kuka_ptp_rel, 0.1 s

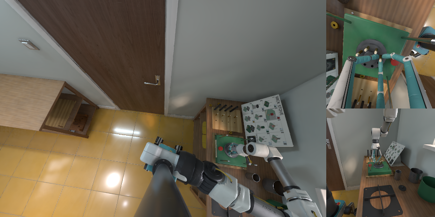R joints 46 105 -74 116 -93 61 104, 273 -483 112, 0 0 -100, 0 100 0, 11, tips 0 -12 199, 11 6 199, -9 5 200. Torso joints 437. Base. Camera 30 10 1137, 34 15 -93, 39 -92 -1

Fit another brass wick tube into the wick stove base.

GRIP(15.8)
